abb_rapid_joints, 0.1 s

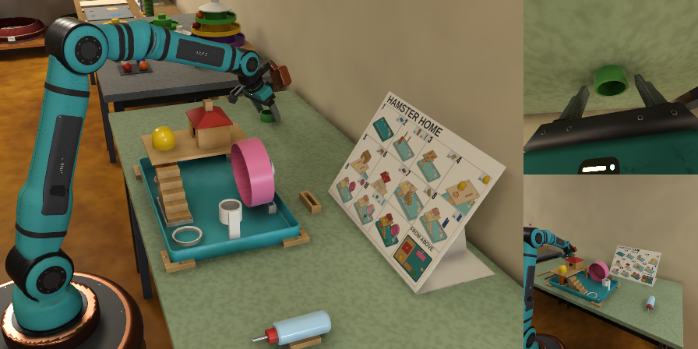R joints -4 15 95 -3 41 6, 899 50 27, 48 0 -88, 0 100 0, 82. Base. Camera -215 -1269 739, 56 68 -48, 77 -64 0
MoveAbsJ [-3.9,15.4,95.5,-2.9,40.6,5.9], vmax, fine, tool0;
g_MoveTo 82.1;
Set_base [0.0,0.0,0.0];

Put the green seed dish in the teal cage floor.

g_MoveTo 43.1;
Set_base [-0.2,0.0,0.0];
